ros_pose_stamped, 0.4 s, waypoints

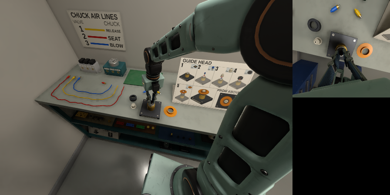R 356 260 101, 0 0 -100, 63 -78 0, 15. Base. Camera -7 161 567, 61 22 -76, 34 -94 0
pose: {position: {x: 0.3557, y: 0.2598, z: 0.1006}, orientation: {x: 0.943, y: 0.333, z: 0.002, w: 0.001}}
gripper: {position: 0.0147}
base: {forward: 0.0000, left: 0.0000, turn_left: 0.000}

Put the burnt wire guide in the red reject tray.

pose: {position: {x: 0.3556, y: 0.2577, z: 0.1254}, orientation: {x: 0.943, y: 0.333, z: 0.003, w: 0.000}}
gripper: {position: 0.0001}
